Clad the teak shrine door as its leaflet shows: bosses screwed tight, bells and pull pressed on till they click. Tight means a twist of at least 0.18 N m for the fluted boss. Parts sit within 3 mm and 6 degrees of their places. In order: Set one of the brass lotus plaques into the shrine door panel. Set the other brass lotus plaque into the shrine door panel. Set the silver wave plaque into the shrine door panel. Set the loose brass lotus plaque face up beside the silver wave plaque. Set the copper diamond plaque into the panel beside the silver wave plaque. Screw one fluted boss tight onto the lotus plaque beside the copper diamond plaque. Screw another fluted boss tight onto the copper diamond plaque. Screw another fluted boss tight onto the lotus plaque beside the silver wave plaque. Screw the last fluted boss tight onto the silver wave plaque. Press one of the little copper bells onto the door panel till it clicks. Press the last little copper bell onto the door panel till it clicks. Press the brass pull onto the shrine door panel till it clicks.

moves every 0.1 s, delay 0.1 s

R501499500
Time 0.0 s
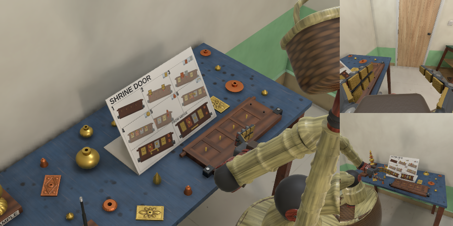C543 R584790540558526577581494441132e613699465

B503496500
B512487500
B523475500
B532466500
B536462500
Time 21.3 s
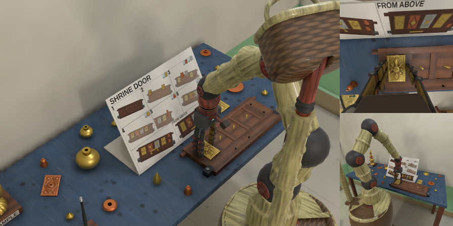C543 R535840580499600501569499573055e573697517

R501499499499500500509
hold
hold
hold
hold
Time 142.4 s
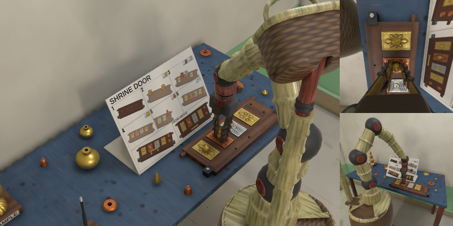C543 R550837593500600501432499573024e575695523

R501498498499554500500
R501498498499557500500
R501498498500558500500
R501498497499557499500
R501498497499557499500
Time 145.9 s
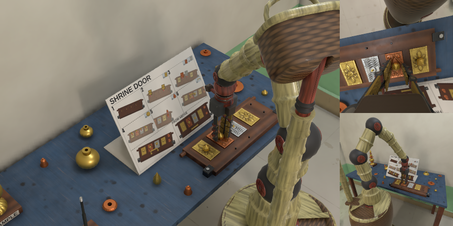C543 R550837593500600501429501429033e575695524

R500499499500446501500
R501499498500444500500
R501498498500443500500
R500498499500443501500
R500498499500444501500
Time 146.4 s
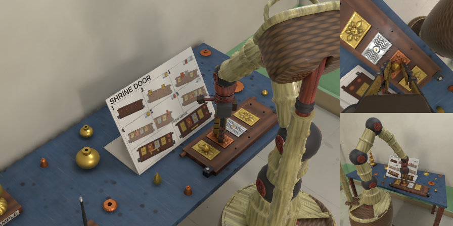C543 R550837593500600501512501401033e575695524

R501499499500444500500
R501499499501443500500
R501499499500443501500
R501498499500443501500
R501498499500443500500
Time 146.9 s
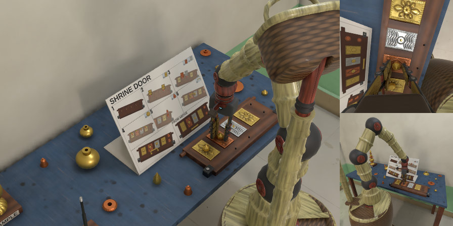C543 R550837593499600500595501469033e575695524

R501498499500444500500
R501499499500444500500
R501499500500443500500
R501499499500443501500
R500498499500444501500
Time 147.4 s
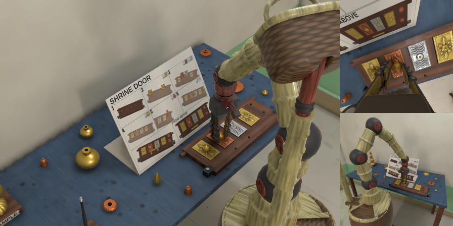C543 R551837593500600500576500565033e575695524

R501498499501444501500
R501498500501443500500
R501499500500443500500
R500499500500443500500
R500499499500444500500
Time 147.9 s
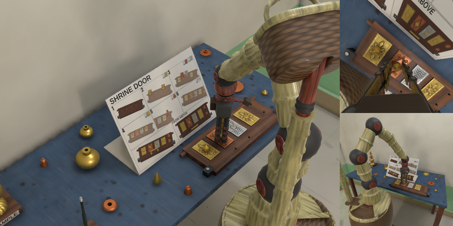C543 R551837593500600500483500599033e575695524

R500498499501444501500
R500498499500447501500
R501498499500466500500
R500499500500487500500
R500499499
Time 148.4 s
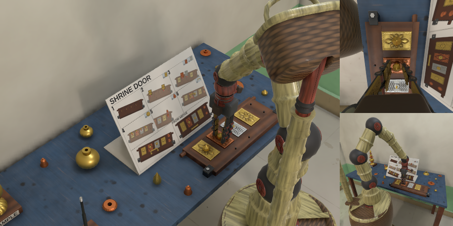C543 R551837593500600500423500563033e575695524

R501499499500500500481
R501498499
hold
hold
hold
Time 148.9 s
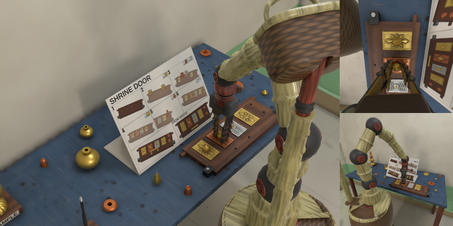C543 R550837593500600501423500563025e575695524

hold
hold
hold
R501499498500504500500
R501499498500523500500
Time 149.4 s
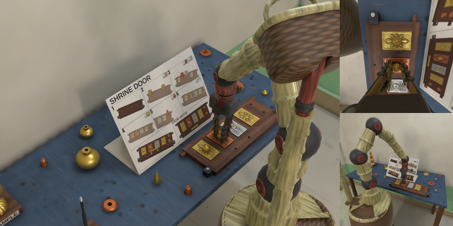C543 R550837593500600501423500564024e575695524

R501499498500544500500
R501499498500555500500
R501499498500557500500
R501499497500557499500
R501499497500557499500
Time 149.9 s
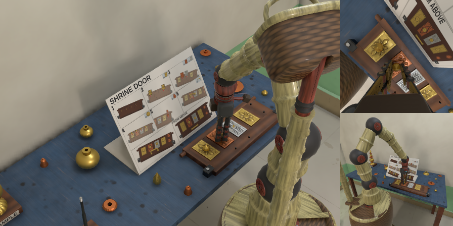C543 R550837594500600501494499600024e575695524

R501499497500557500500
R501499497500558500500
R501499497499558500500
R500499496499557500500
R500499496499557500500
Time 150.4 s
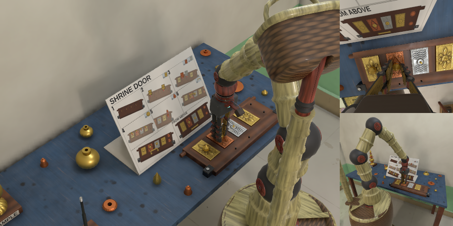C543 R551837594500600501583499556024e575695524

R500499496499558500500
R500499496499558500500
R499499496499557500500
R499499496499557500500
R499499497499557500500
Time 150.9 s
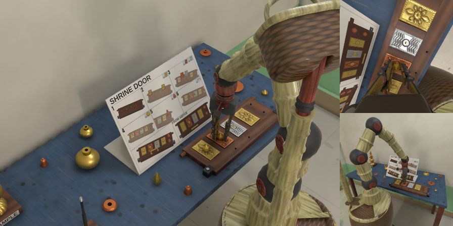C543 R551837594500600501586501449024e575695524

R499499497499558500500
R499499497499558500500
R498499498499557500500
R498499498500557500500
R499499498500558500500
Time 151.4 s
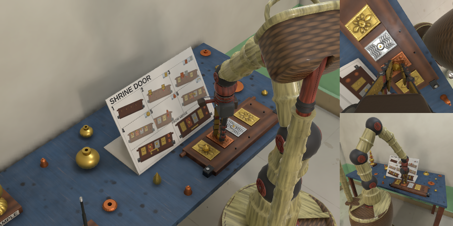C543 R551837593500600501511501401024e575695524

R499499498500558501500
R499499499500557501500
R499499499500553500500
R499499499500535500500
hold
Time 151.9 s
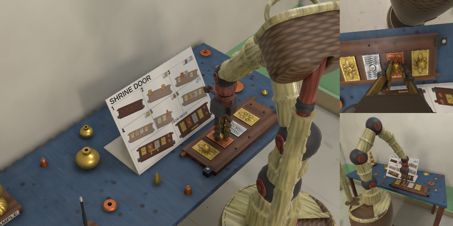C543 R551837593500600501424501435024e575695524

hold
hold
R499499499500501501510
R499499499500501501509
R499499499500500500500
hold
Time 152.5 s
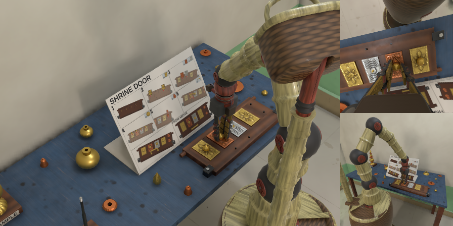C543 R551837593500600501420501439024e575695524

hold
hold
hold
hold
hold
hold
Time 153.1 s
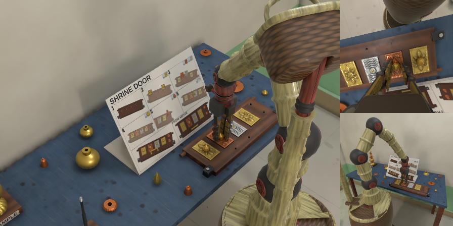C543 R550838593501600501421501439033e575695524

R501498499500488501500
R501498499500466501500
R501499499500450500500
R500499499501444500500
R500499499500443501500
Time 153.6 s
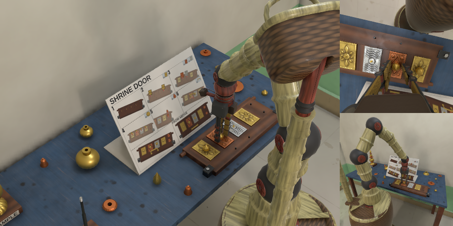C543 R550838593500600501461501408033e575695524

R500498498500443501500
R501498499500444500500
R501498499500444500500
R501499499500443500500
R501499499500443501500
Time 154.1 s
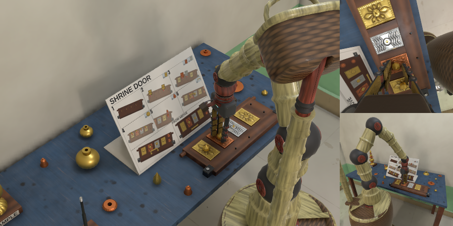C543 R550837593500600501559500419033e575695524

R501498499500443501500
R501498499500443500500
R501499499500444500500
R500499499500444500500
R501498499500443501500
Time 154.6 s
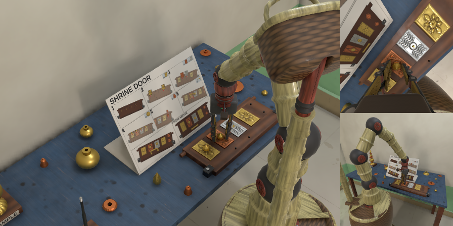C543 R550838593500600500598500519033e575695524

R501498499500443501500
R501499499500444500500
R501499500501444500500
R500499500501443501500
R500498499500443501500
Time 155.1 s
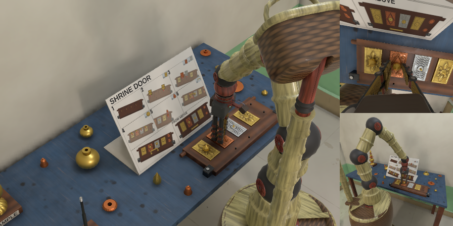C543 R551838593500600501534499594033e575695524

R501498499500443500500
R501498500500443500500
R500499500500444500500
R500499499500444500500
R500499499501456501500
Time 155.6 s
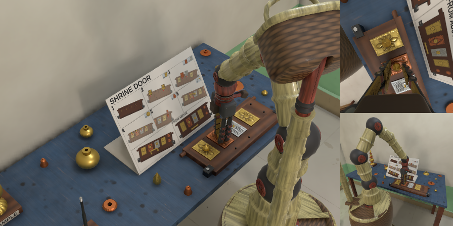C543 R551838593501600500445500584033e575695525

R501498499501477501500
R501498499
hold
R500499499500501500481
hold
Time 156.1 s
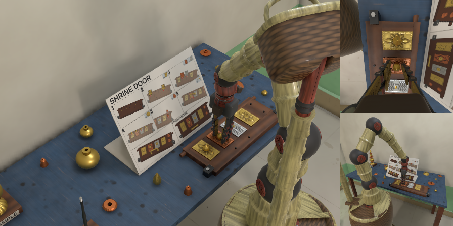C543 R551837593500600501422499563033e575695524

hold
hold
hold
hold
hold
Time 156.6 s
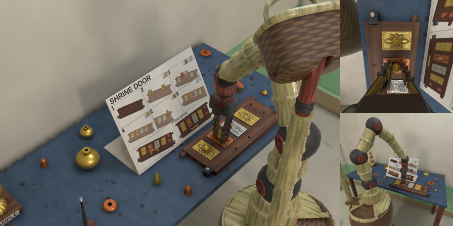C543 R550838593500600501423499564025e575695524

hold
R501498499500512500500
R501498499500533500500
R501498498500549499500
R501498498499555499500
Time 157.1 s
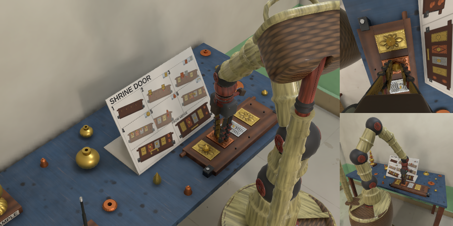C543 R550838593500600501445499584024e575695524

R502498498499557500500
R502498498499557500500
R501499497499556500500
R501499497499556499500
R501499497499556499500
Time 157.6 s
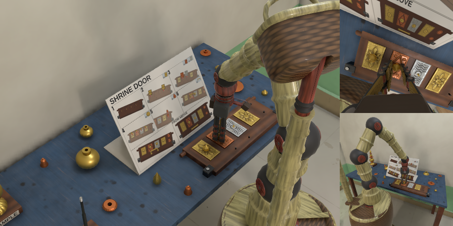C543 R550838594500600501551499586024e575695524

R501499496499557500500
R501499496499557500500
R500499496499556500500
R500499496499556500500
R500499496499557500500
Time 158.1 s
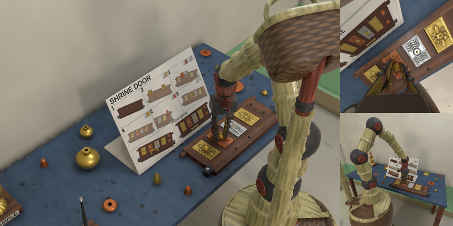C543 R551838594500600501599500513024e575695524

R499499496499557500500
R499499496499556500500
R499499496499556500500
R498499497499556500500
R499499497500557500500
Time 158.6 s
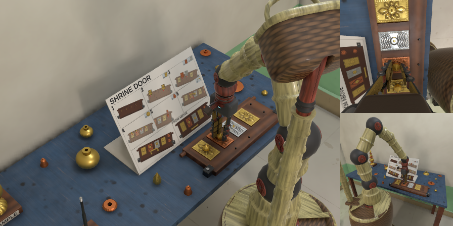C543 R551838593500600501556500417025e575695524

R499499498500557500500
R499499498500545501500
R499499498500524501500
hold
hold
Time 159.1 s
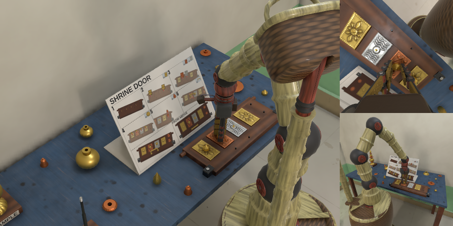C543 R550838593500600501500501400024e575695524

hold
R500499498500510500500
R500499498500518500500
R499499498500522500500
R500499498500521500500
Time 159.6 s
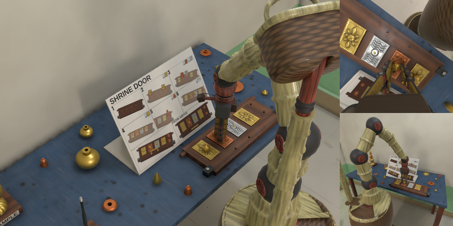C543 R550838593500600501480501402024e575695524

R500499498500513500500
hold
R499499498500502501500
hold
hold
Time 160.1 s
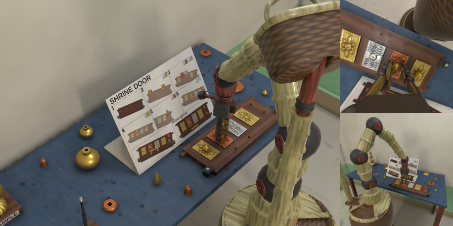C543 R551838593500600501469501405024e575695524

R499499498499501500512
hold
hold
hold
hold
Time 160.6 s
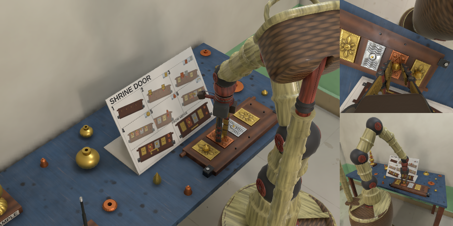C543 R550838593500600501469501405031e575695525

hold
R501497499500500500504
R501488499
R501477502501498500500
R505472517504486501500
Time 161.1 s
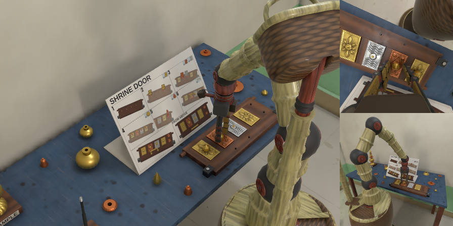C543 R550835593500600501469501405040e575694524

R510472534508473502500
R512476546514467501500
R512480552521466500500
R512483553527466497500
R511485554531466494500
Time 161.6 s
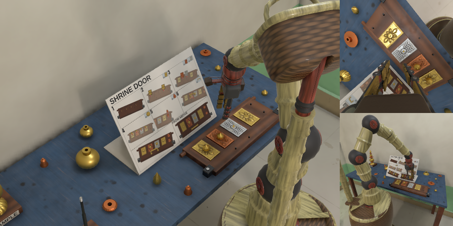C543 R555823614494597523518524405040e579692519

R509488554529467490500
R507490555524469486500
R505494556516470483500
R503497556511470481500
R502500555507470480500
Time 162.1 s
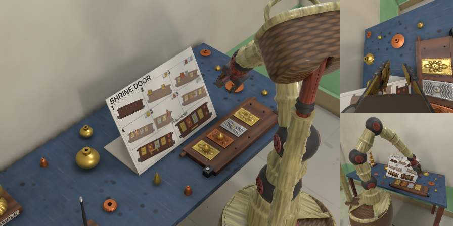C543 R559818643490583554572544446040e579695524

R501501554505471480500
R500502553501470480500
R498504552495470480500
R497506547489472482500
R497506542484474485500
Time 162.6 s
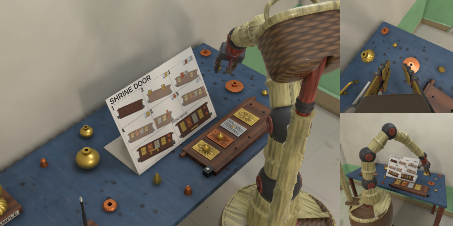C543 R559820672492587548599512495040e576703549

R498505537483475488500
R498505534483477490500
R498506531484478492500
R497506529485479494500
R498506527488480496500
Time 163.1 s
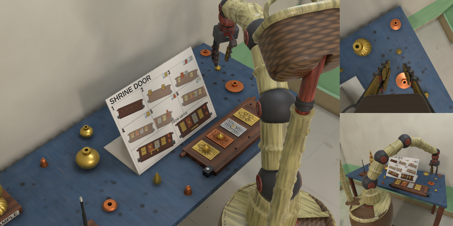C543 R558823691497599515593497536040e572721579

R498507526490481497500
R499508522493482498500
R499510519496484499500
R499509512499489500500
R499509504500494500500
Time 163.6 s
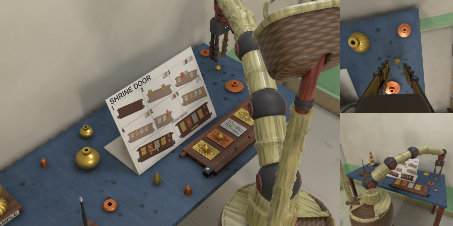C543 R557828704500600499577501564040e570747600

R500506499
R500503499501499500500
R501501499
hold
hold
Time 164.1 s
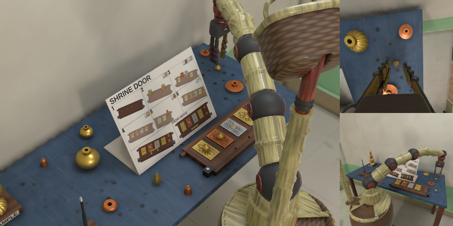C543 R557832705500600499574500567040e570752602

hold
hold
R500498498
R500498497
R500497497
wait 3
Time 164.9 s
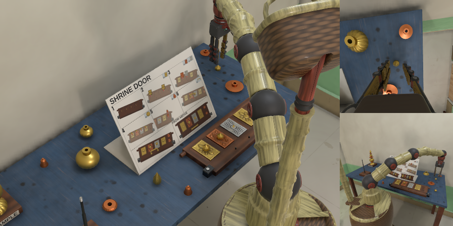C543 R557831705500600500574500567040e570751602

R501506497
R501513496
R502520495
R501520497
R501517497
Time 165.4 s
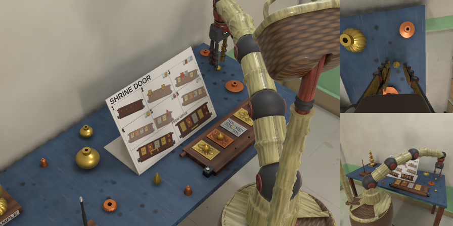C543 R557837704500600500574500567040e570752602

R500512497500500500474
R501506498
R501502498
hold
R500499498
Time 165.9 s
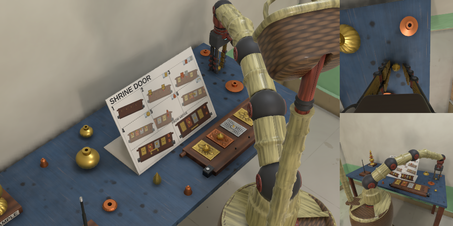C543 R557843704500600499574500567035e570754602

hold
hold
R500488498501497500500
R500477497501493500500
R503462489501482500500
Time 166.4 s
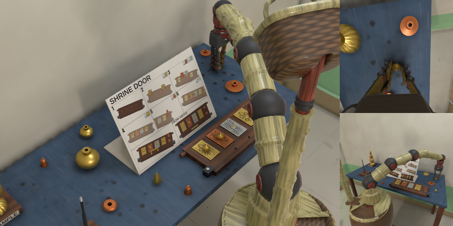C543 R557841704500600500572500569024e570751601

R506458477500472501500
R510462464500466501500
R512474454500465500500
R513485449499465500500
R514490448499464500500
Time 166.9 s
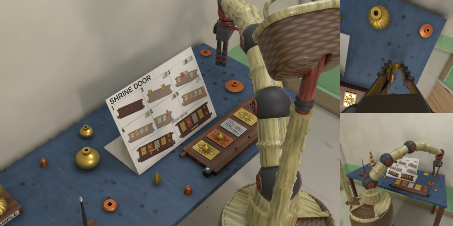C543 R561826690500600501533499595024e572731589

R514494447499464500500
R514495446500464500500
R514496446500465500500
R514496446499465500500
R514497447499464500500
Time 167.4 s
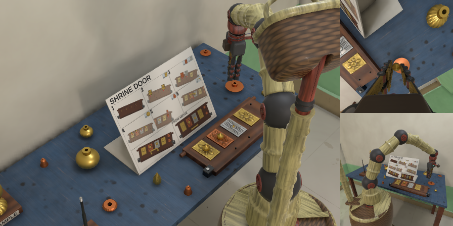C543 R568824663500600502468498595024e577712568

R514498447499464500500
R514499447500465500500
R514500449500466499500
R512502455500470499500
R509504462499474500500
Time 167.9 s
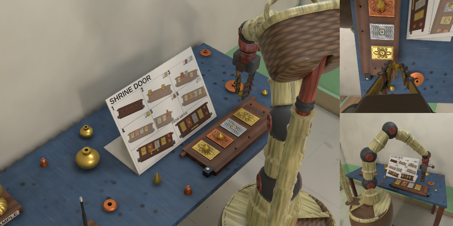C543 R575825633500600502415499552024e581699544

R507507472499480500500
R506509480499485500500
R503510489499490500500
R501508496500495500500
R500505499
